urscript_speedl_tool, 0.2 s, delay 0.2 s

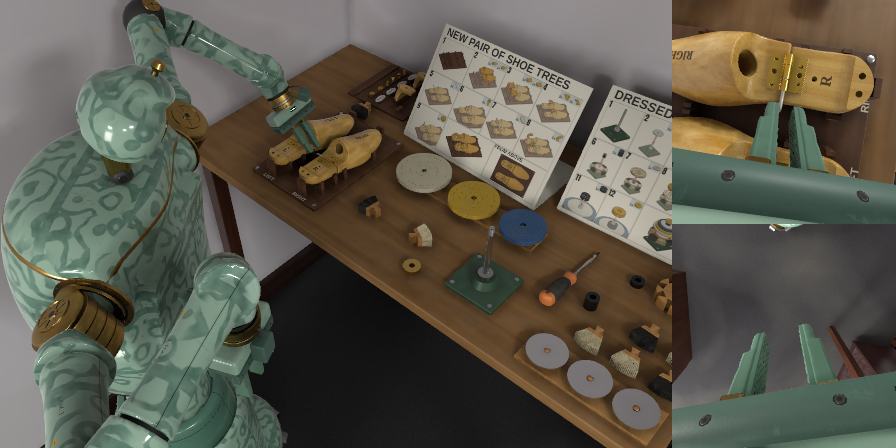R -178 864 552, 0 100 -1, 34 1 94, 30. L -122 1043 1323, 45 86 -25, -71 18 -68, 12. Base. Camera 1982, -4 71 71, 100 6 0

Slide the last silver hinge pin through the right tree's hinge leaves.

speedl(in_tool([0.000, 0.000, 0.000, 0.00, 0.00, 0.00]), a=5) # right
rq_move(186) # right
speedl(in_tool([-0.010, 0.008, 0.005, -0.25, -0.85, -0.13]), a=5) # left
rq_move(227) # left
set_base([0.000, 0.000, 0.00])
